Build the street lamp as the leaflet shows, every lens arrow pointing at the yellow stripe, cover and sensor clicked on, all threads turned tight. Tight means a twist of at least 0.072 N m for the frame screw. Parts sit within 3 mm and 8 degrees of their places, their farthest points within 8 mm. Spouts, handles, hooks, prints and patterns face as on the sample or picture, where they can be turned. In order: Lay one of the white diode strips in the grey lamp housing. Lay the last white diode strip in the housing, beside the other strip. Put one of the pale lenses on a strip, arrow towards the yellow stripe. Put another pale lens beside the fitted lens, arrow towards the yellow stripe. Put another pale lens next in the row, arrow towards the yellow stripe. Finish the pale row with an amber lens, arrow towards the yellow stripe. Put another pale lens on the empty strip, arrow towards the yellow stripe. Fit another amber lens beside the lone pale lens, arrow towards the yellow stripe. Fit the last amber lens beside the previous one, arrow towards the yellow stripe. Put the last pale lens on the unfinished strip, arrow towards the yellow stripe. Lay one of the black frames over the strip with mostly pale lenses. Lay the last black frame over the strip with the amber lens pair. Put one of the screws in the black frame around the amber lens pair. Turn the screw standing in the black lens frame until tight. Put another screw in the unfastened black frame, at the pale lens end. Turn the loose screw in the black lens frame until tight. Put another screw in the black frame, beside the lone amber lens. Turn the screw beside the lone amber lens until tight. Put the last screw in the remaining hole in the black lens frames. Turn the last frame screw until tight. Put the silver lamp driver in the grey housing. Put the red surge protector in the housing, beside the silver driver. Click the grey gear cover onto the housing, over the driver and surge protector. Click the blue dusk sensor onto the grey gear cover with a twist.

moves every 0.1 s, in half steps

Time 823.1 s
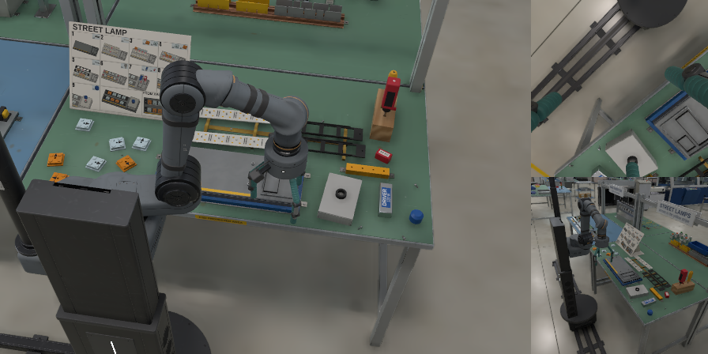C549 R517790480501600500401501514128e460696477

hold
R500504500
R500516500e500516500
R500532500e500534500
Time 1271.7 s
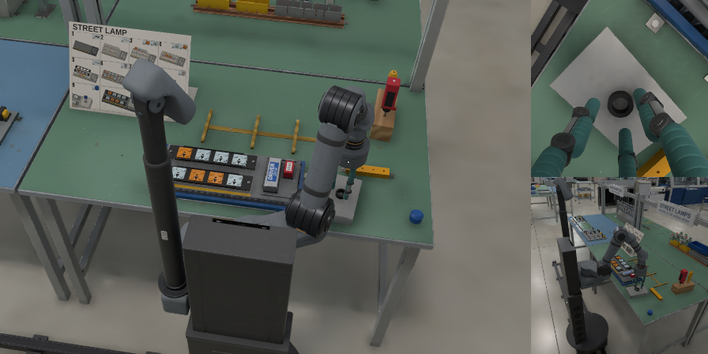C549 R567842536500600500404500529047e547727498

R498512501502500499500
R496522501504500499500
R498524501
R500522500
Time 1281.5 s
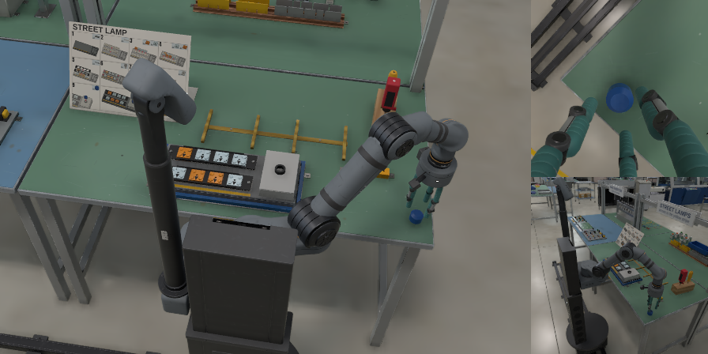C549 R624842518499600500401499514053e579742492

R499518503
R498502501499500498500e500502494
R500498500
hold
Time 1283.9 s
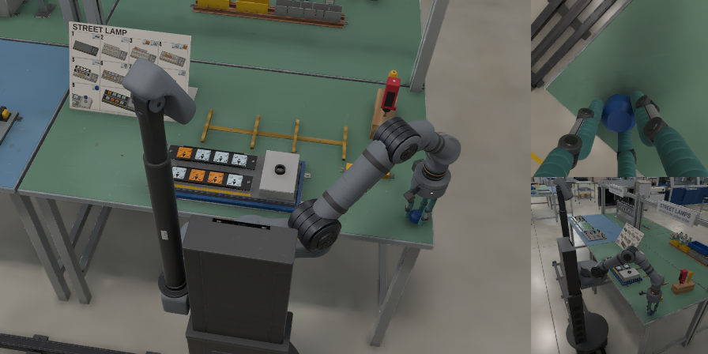C549 R624854519500600501401500514038e582746493

R500478500
R500454500
R500432500
R498420501
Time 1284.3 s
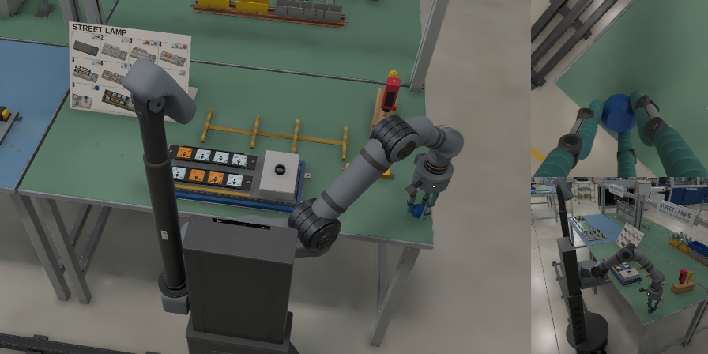C549 R624845519501600501401501514038e579742491

R490416503
R477422507499504503500
R447442517499508503500
R418466525498512501500
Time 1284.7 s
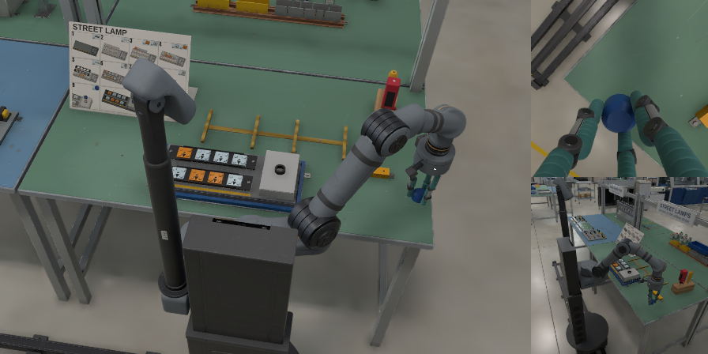C549 R618828521500600501402500517038e571736489

R403484530498514501500
R399496531498514501500
R397500532501514502500
R396500530501514502500
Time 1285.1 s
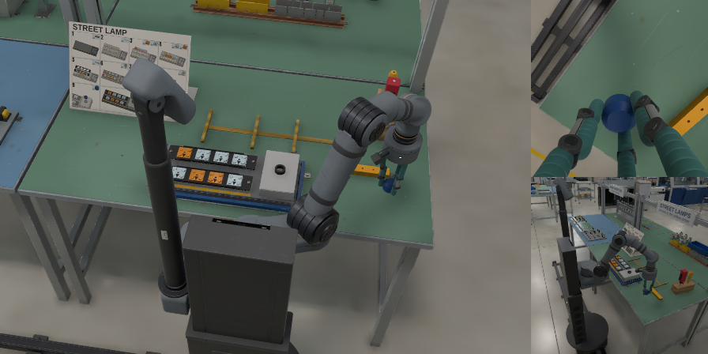C549 R596826528501600501404501528038e557728490

R398500529499514503500
R399500531499514503500
R399502531499514503500e454490500
R398500529500514500500e456492501
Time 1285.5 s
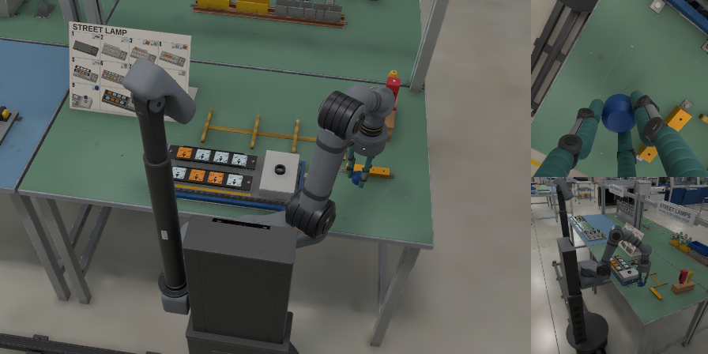C549 R574826534501600500407500538038e545725490

R398500529501516502500e458492505
R397500532501516502500e459494511
R399500531499514503500
R399500531498514501500
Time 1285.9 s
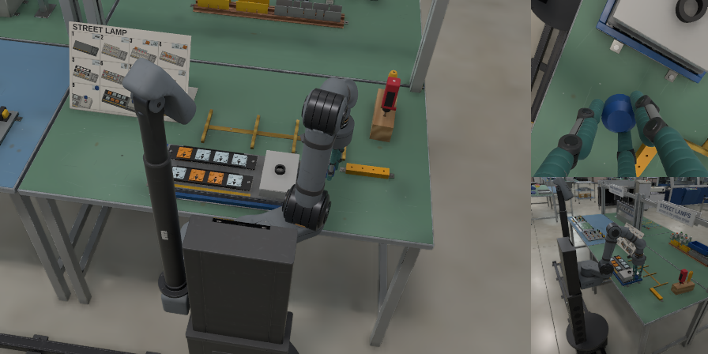C549 R551826541501600500412500548038e535723492

R399500531500516500500
R399500531501514502500
R401502531501514502500
R408506528501514502500
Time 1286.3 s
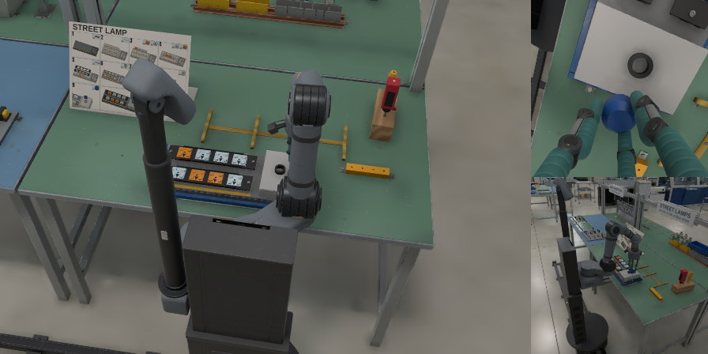C549 R529827548501600500418501558038e527723497

R431514521501510502500
R458520513501506502500
R481514506
hold
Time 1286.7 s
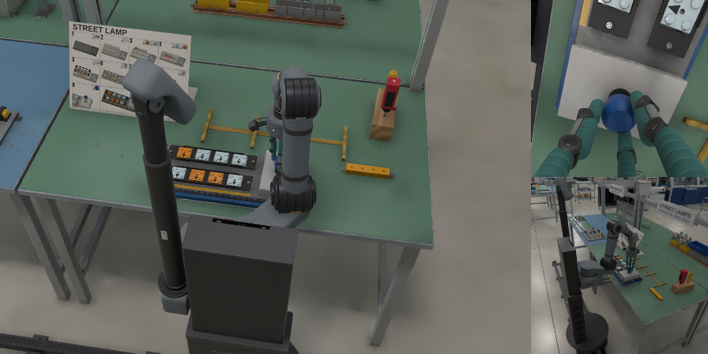C549 R518830551500600500421500562038e522723502

R500500500500500500500
hold
hold
hold
R502502499
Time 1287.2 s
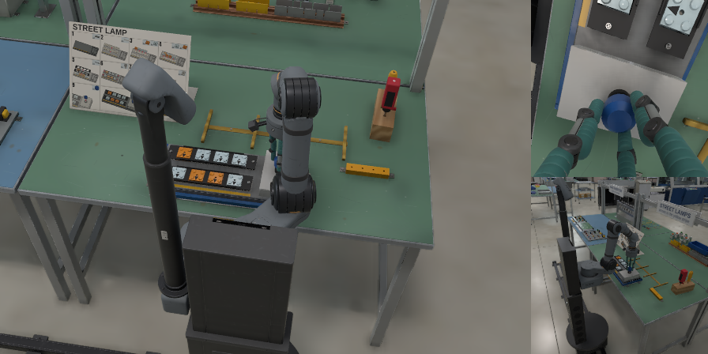C549 R518830551500600500421500562038e522723502

R502506499503500501500
R500508500
R500506500
R500504500
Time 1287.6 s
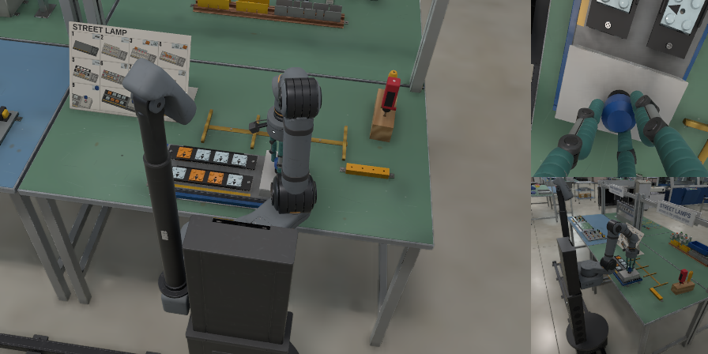C549 R519831551499600501421499562038e523723502

R500504500
R500508500
R500510500
R500510500
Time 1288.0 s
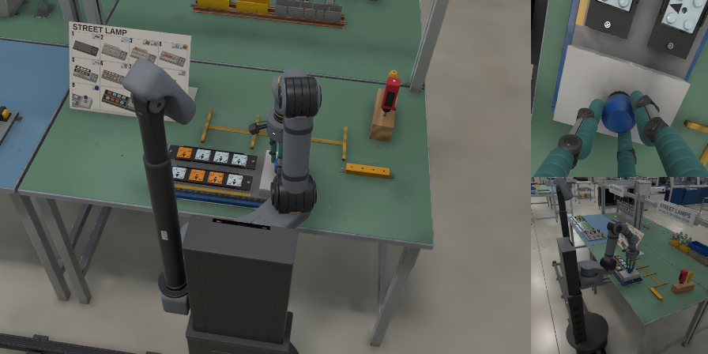C549 R519833551499600501421499562038e523723503

R500508500
R500506500
R500500500
hold
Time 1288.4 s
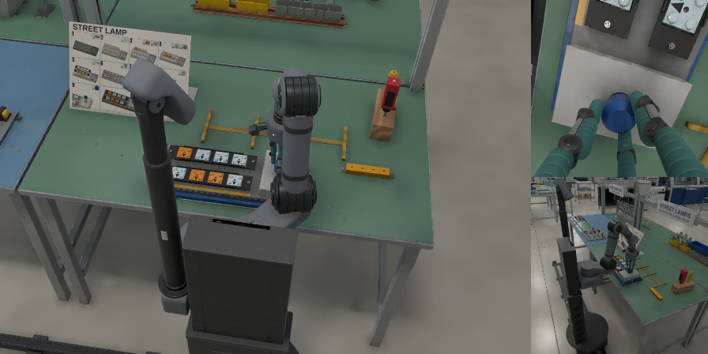C549 R519834551499600501421499562038e523723504

hold
hold
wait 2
R498504501
R498508501
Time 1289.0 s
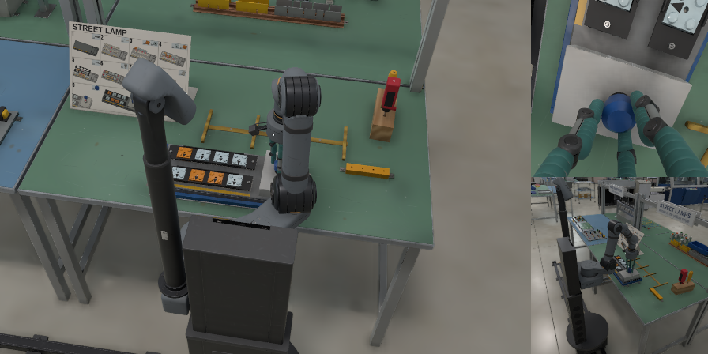C549 R519834551500600501421499562038e522723504

R498512501
R500516500
R500520500
R500522500
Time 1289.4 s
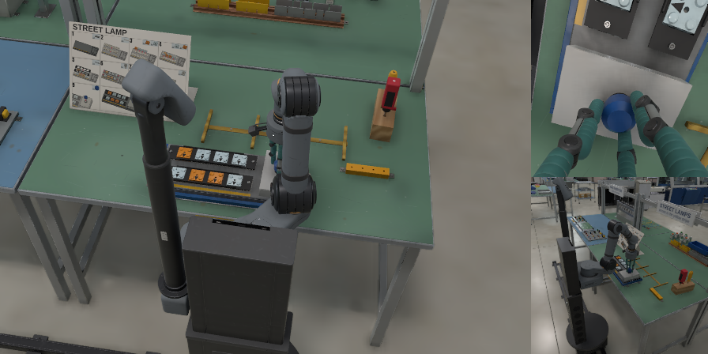C549 R518834551500600501421499562038e522723504

R498522501
hold
hold
R500516500
R500510500
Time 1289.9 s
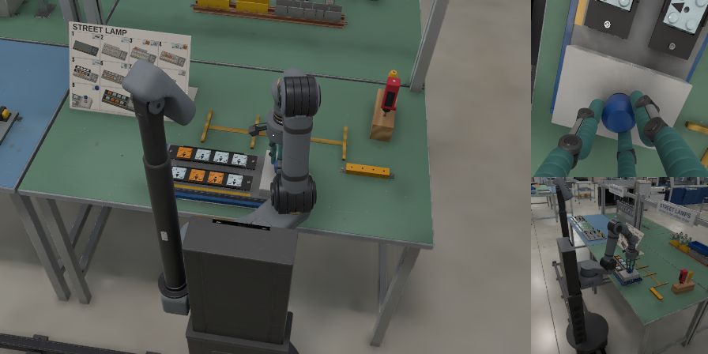C549 R518834551500600501421499562038e522724504

R498504501
R498498501
hold
hold
hold
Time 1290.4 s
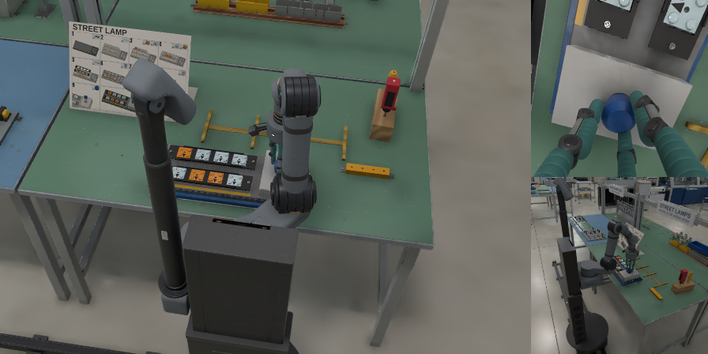C549 R518834551500600501421499562038e522724504

hold
hold
R500500500500500500500
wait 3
R500500500500500500516
hold
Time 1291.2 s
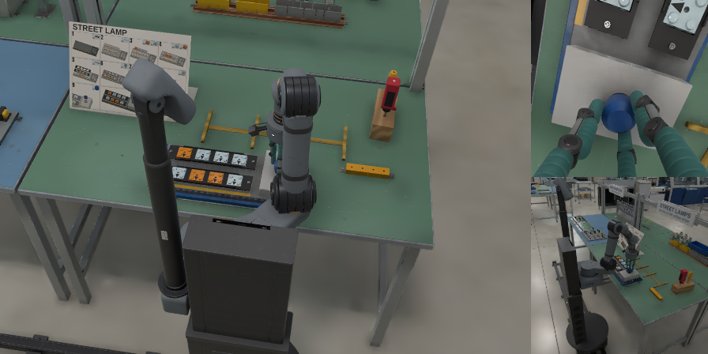C549 R518834551500600501421499562040e522723504

hold
hold
hold
hold
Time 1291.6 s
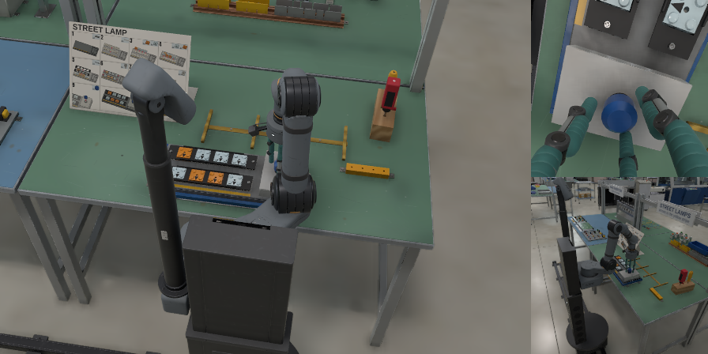C549 R518834551500600501421499562054e522723504

R500492500
R500474500
R500456500
R499444498
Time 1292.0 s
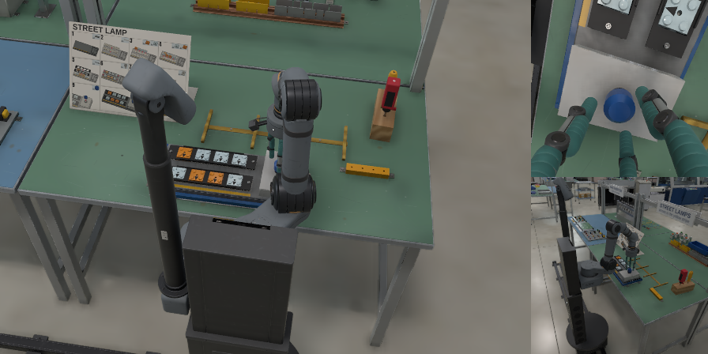C549 R518827551500600502421499562054e523723500

R498438494498500501540
R498436486498500501540
R496432474498500501540
R493426456497500499540
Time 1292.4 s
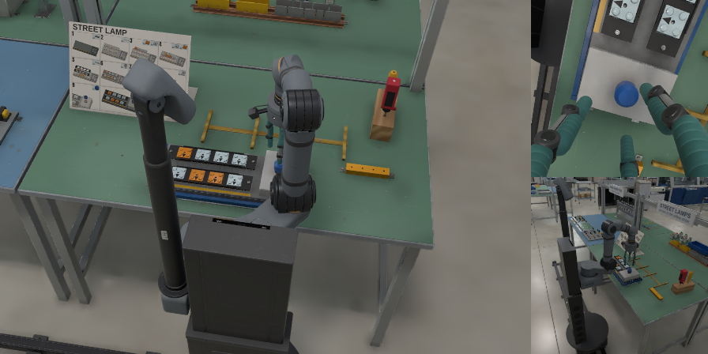C549 R518814548499600501421499562066e523722491

R493428450497500499534
R493444458e516504457
R497464471e518502476
R500484487
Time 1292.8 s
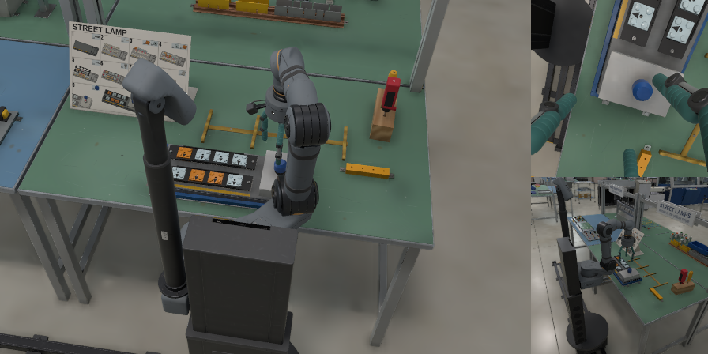C549 R517801539500600501421499562100e526723480

R499496496
hold
hold
hold
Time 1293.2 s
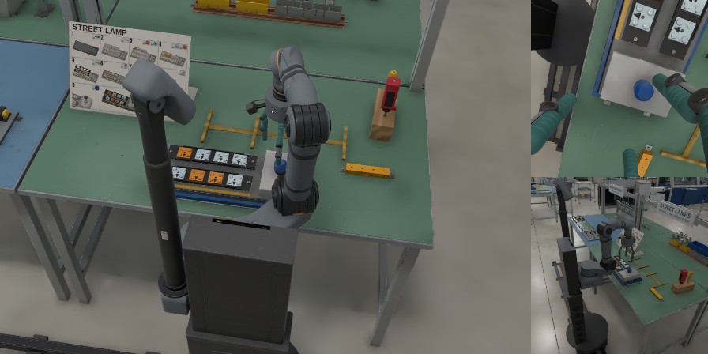C549 R517801538500600500421500562100e526723480

hold
hold
hold
hold
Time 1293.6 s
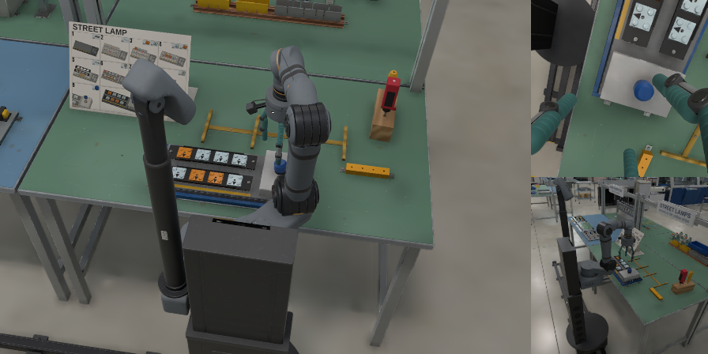C549 R517801538500600500421500562100e526723480

hold
hold
hold
hold
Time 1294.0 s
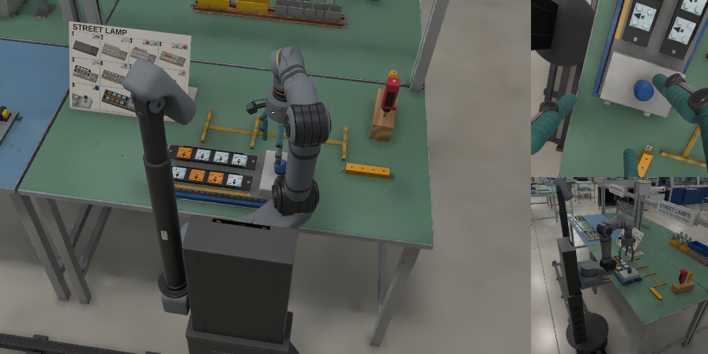C549 R517801539500600500421500562100e526723480

done
